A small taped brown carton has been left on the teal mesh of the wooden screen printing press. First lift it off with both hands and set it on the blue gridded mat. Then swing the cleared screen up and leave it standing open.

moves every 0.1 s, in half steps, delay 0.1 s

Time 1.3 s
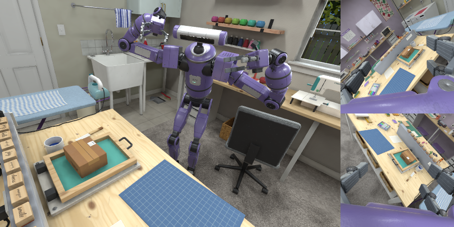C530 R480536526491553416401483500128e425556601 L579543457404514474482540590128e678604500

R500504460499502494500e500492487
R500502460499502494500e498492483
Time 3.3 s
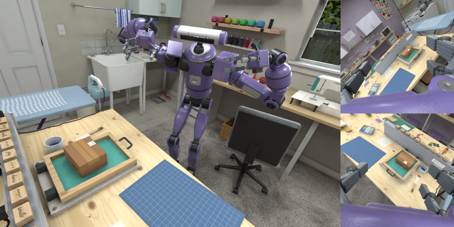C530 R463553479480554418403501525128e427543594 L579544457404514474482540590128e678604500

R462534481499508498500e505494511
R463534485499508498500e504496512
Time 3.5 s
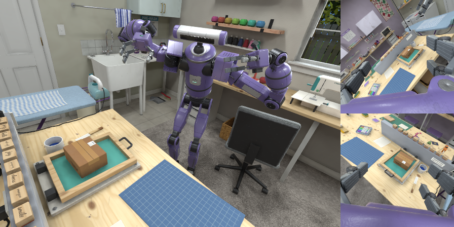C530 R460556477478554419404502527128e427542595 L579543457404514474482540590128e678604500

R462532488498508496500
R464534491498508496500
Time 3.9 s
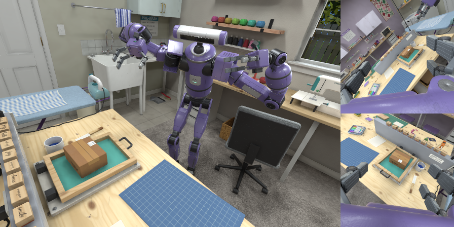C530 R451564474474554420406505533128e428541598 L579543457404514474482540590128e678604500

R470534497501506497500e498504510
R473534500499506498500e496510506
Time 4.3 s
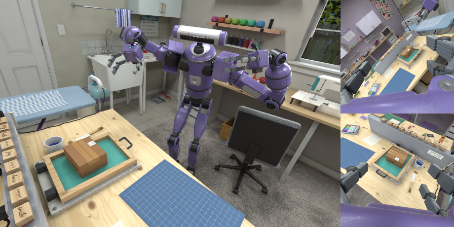C530 R445571474473554420407507537128e428542600 L579543457404514474482540590128e678604500

R478534504500504496500
R480530505501504497500
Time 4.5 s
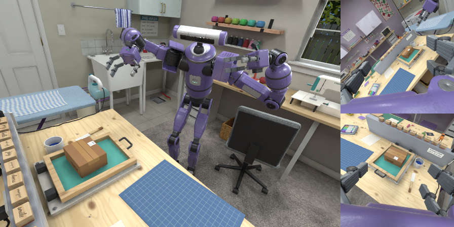C530 R442575474473554421408509538128e428543601 L579543457404514474482540590128e678604500

R484528504501504497500
R487524502501502497500
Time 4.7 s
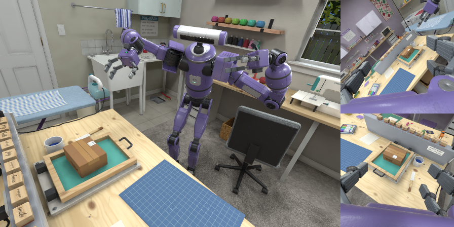C530 R440578474472554421408510539128e428543602 L579543457404514474482540590128e678604500

R488522504501502497500e497510504
R488518504501502497500
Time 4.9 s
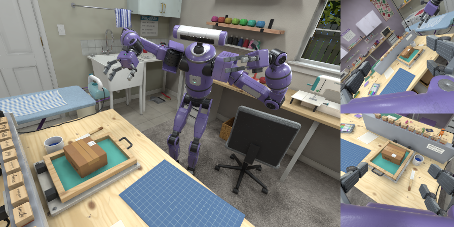C530 R439581474472555421409511540128e428544603 L579543457404514474482540590128e678604500

R493514504
R495514503501502497500
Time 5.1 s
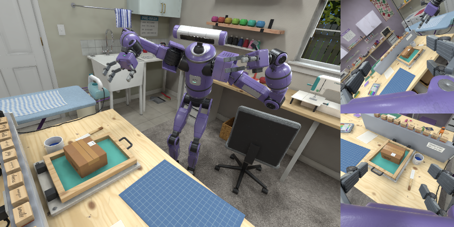C530 R437583475472555421409511540128e428544603 L579543457404514474482540590128e678604500

R498510501
R498506501
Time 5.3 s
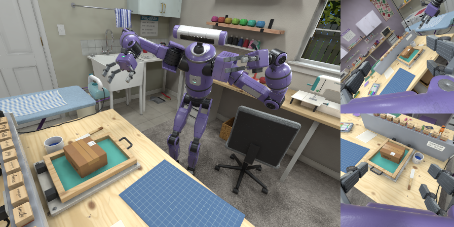C530 R437584475472556422410512541128e428544603 L579543457404514474482540590128e678604500

hold
hold
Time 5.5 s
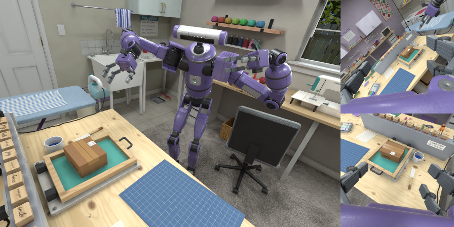C530 R437584475472556422410512541128e428544603 L579543457404514474482540590128e678604500

hold
R497502495500500500489 L491506496502498499489
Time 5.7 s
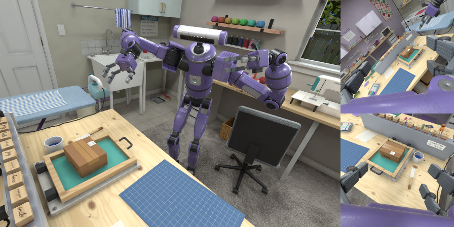C530 R437584475472556422410512541128e428544603 L579543457404514474482540590128e678604500

R493506490499502498479 L479514488504498498479
R487514484499504498500 L457526477506496499500
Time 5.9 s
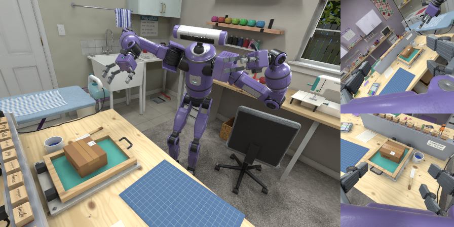C530 R437585475472556422410513541128e428544603 L578544456405515473481540590128e678604500

R484520477498504496468 L438538466508494498468
R481524471500506496500 L425546462510492497500
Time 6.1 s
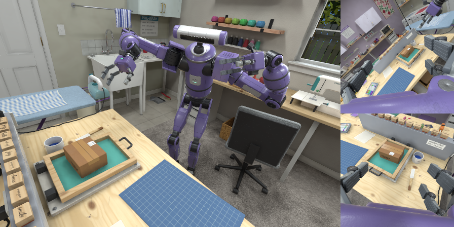C530 R435587472471556422411514543115e427544600 L570549452405517472480536591106e678600499

R478524469500506496470 L419550458511492499479
R477524467498506496500 L418552456511492499500
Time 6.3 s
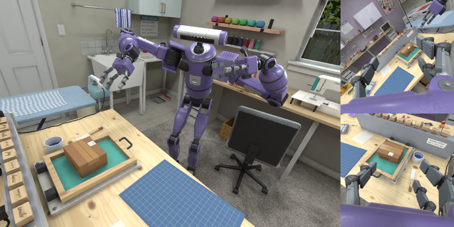C530 R432590468471556423412516545087e426544596 L561554447406518470477533592088e678595496

R478524469497506495487 L418552456510490497486
R479524470497506495500 L419550458510490497500
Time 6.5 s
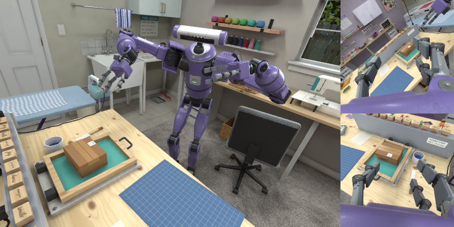C530 R430592465470556423413518547078e425545592 L552560442408521468474529592078e677587492

R481524471498506496486 L422548461510492497486
R482522473498506496500 L430544463510492497500e467432452
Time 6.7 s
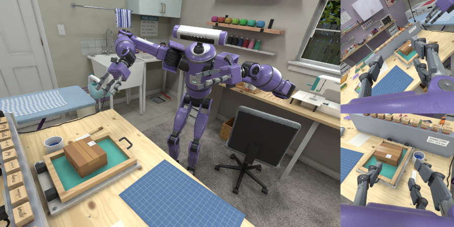C530 R427595462469556423415519549067e425545589 L543566438409523466472526592067e675576487

R483520475498506496500 L439540463509492500500e453506443
R483520475500506496489 L436540462509492500489e432574431
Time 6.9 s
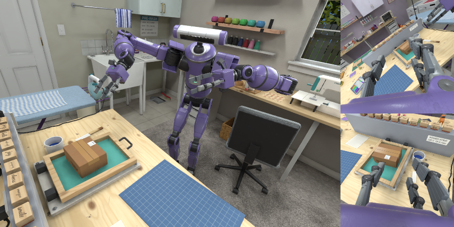C530 R425597459468556424416521550064e424546585 L536570434410524464469523592064e670575481

R481522471500506496500 L427548461510492497500e411596426
R477522467498506496486e498500465 L416548457511490499486e401586431
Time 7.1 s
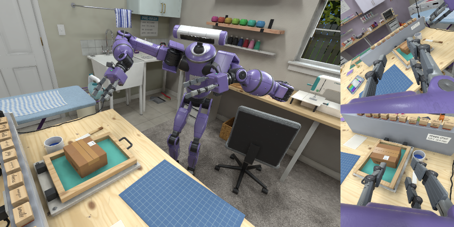C530 R424599455467557424418522552053e424547582 L529575430411526462467520592053e661586473

R476528470498506496500 L413552456511490499500
R478522469498506496487 L414550458511490499486
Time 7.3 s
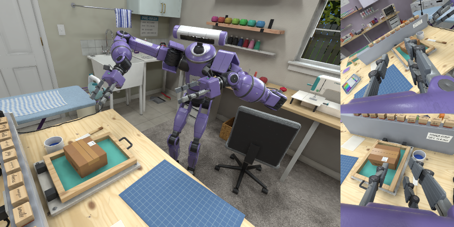C530 R421602452466557425419524554042e424547578 L519581425413528460463516592043e650594467

R480524470497508495500 L417552459511490499500
R479524468497508495486 L416552457511488499486
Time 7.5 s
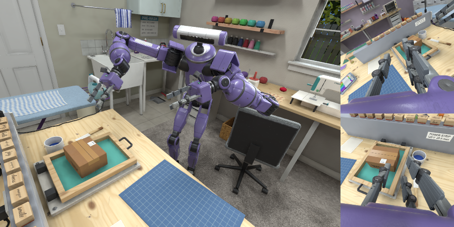C530 R418605448466557425421526556032e423548574 L510586421414530458460513591032e639600463

R478526469498506496500 L415552455510488497500
R478526469498506496486 L415550455510490497486
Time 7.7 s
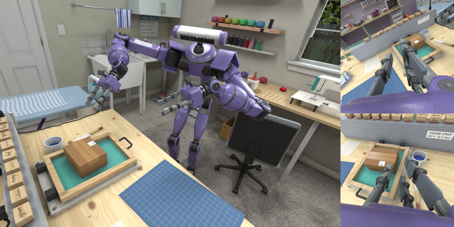C530 R416608445465557426423528558021e423549570 L501592416416533456457510590021e628605460

R478524469497506495500 L416550457511490499500
R478524469498506496486 L416552457511488499486e406524491
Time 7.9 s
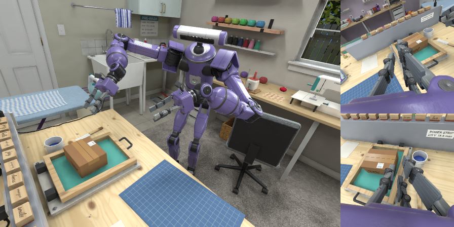C530 R413611441464557426425530559011e423551566 L492598411418535455454506588010e618608458

R478524469498508496500 L416552457509488500500e406518496
R479526468497508495500 L415552455509488500500
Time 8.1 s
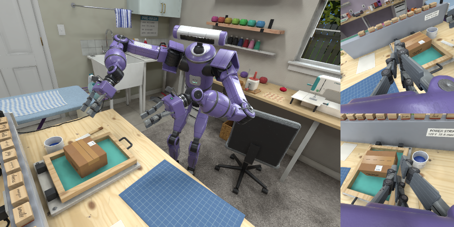C530 R411613438463557427427531561000e424552562 L483603406420537452450503586000e608610458

R478526469497506495500 L415552455509488500500
R478526469498506496500e506510463 L416552457509488500500
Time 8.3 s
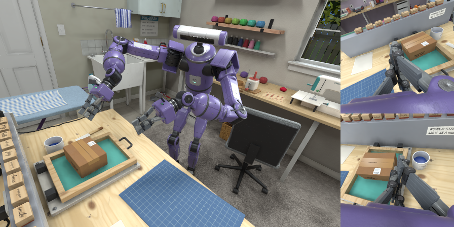C530 R408616434462557427429533563000e424554559 L473609401422539451446500584000e597612458

R479524470498508496500 L416552457509488500500
R480522470498506496500 L419550458509488500500
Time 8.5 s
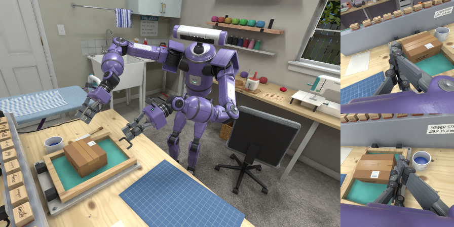C530 R406619431461557428432535564000e425555554 L464615396424540449443497582000e586611459

R479524472498506496500 L423548462509490500500
R483518475498506496500 L433540469507490501500
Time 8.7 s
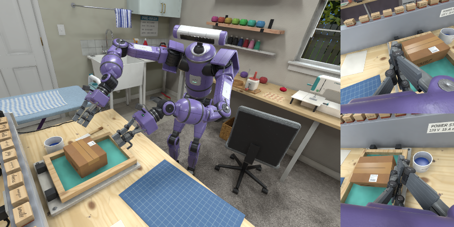C530 R404622428460558428434536566000e426558551 L456620392426542448440494580000e576610461

R489512483 L455526478504492500500
R494506492497502499500 L476514487
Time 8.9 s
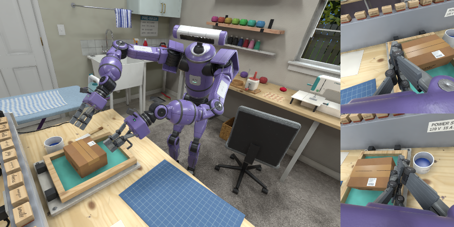C530 R402623425460558429435537566000e426559548 L450624389428543446438493578000e568608463

L490506494502498499500
R500500500
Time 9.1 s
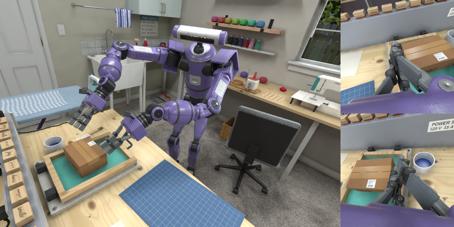C530 R402624425460557428435538566000e426560548 L449624389428544446437493578000e566607463

hold
L500500500
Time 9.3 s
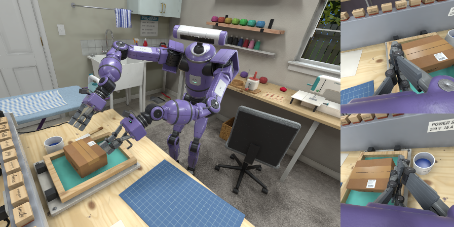C530 R402624425460557428435538566000e426560548 L449624389428544446437492577000e566607463

hold
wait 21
R494510492 L493510495
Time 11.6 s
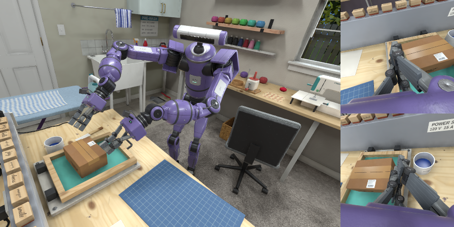C530 R402624425460557428435538566000e426560548 L449624389428544446437492577000e566607463

R487522484 L485520487
R481538471 L471536479
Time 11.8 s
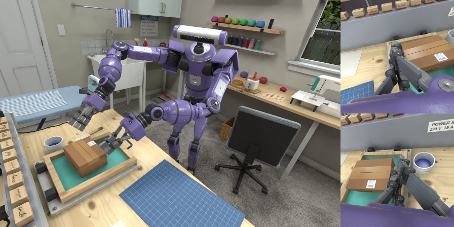C530 R401625424460557428435538566000e427561546 L448626388428544446437492577000e563606464

R476546465 L464548473
R479546463e519524453 L462546477
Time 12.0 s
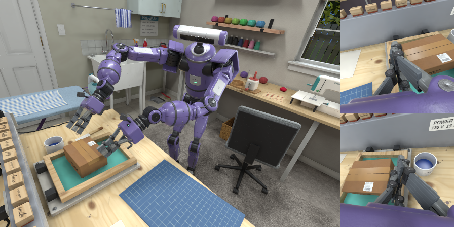C530 R399629420460557428435538566000e428565542 L444630385428544446437492577000e556603466

R486538467e519522457 L464538487
R498522474 L470522502
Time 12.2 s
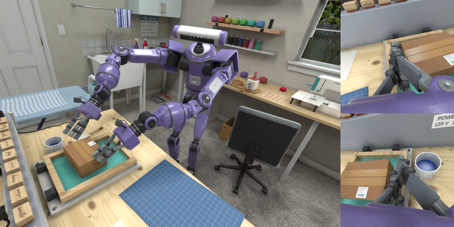C530 R397634416460557428435538566000e430567537 L440635383428544446437492578000e547598470

R509508482 L475508513
R513500487 L480500514
